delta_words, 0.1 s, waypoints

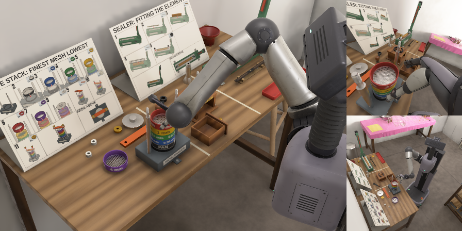R 5 874 995, -40 84 37, 68 0 74, 81, tips 13 -10 103, 20 90 104, 5 89 106, -9 34 55. Base. Camera 1054, 0 65 76, 100 -1 0

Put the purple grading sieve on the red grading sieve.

R left 14 up 6 near 37 ccw 5t500501500m500499500r500500499 B500499501
